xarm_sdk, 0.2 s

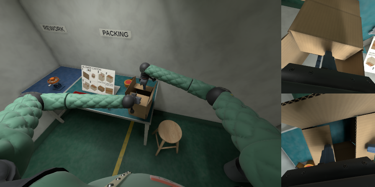R 822 28 239, 0 0 -100, -97 23 0, 0. L 702 86 238, 75 -18 -64, 23 97 -1, 0. Base. Head 5 46. Camera 146 8 875, 69 6 -72, 8 -100 0
right.set_servo_cartesian([822.3, 28.4, 239.2, -180.0, 0.0, -103.2])
right.set_gripper_position(0)
left.set_servo_cartesian([702.4, 85.8, 237.9, -179.3, 50.1, 167.5])
left.set_gripper_position(0)
base.move(0.0, 0.0, 0.0)
head.move(4.7, 45.8)

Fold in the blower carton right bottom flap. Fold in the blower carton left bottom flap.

right.set_servo_cartesian([819.7, 27.1, 223.7, -180.3, -0.1, -103.2])
left.set_servo_cartesian([704.5, 88.0, 221.5, -180.0, 49.9, 167.0])
